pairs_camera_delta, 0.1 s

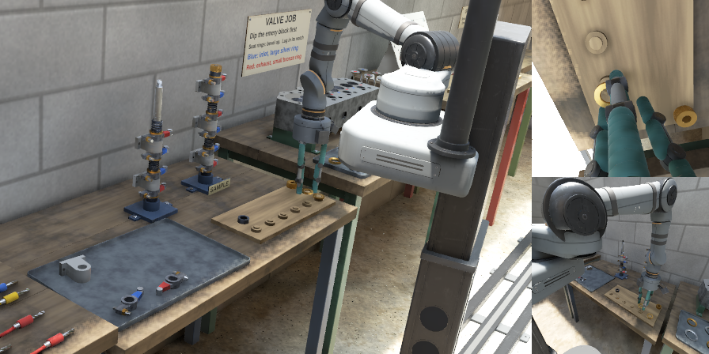R 109 27 1996, -9 95 31, -99 -12 6, 39. Base. Camera 812, 12 -92 -37

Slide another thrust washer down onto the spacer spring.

position x=-25 y=-33 z=-24 rotation rx=-0.8 ry=+6.1 rz=+2.5 grip=-1 | base forward=+0 left=+0 turn_left=+0.0
